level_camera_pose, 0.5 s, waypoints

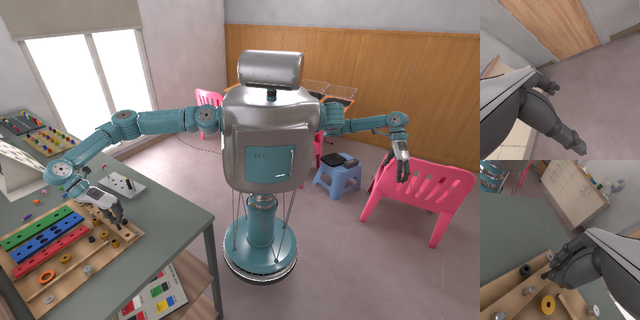R -431 606 554, 6 100 -1, 97 -6 -23, 2, tips 16 36 124, 24 53 125, 6 53 125. L 652 626 826, 0 100 0, -3 0 100, 96, tips 15 12 123, 21 -106 124, 4 -106 125. Base. Camera 676, -1 56 83, 100 1 0
R392652388506600499597494477002t500500500i500500500m500500500 L663656457500600500497500600096t500500500i500500500m500500500 B500500500

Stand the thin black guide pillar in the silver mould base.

R384638403506600497589493454000t500511497i499496498m500494497
